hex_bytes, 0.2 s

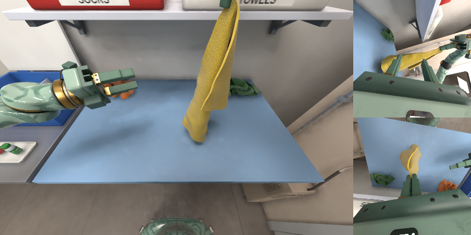R 91 23 289, 0 100 1, -93 0 -36, 3. L -121 175 277, 91 0 41, 20 -87 -46, 51. Base. Head 0 50. Camera 1228, 0 77 64, 100 0 0

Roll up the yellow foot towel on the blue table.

7FD8007F6802803818FFF800800800800800800896800800800800800
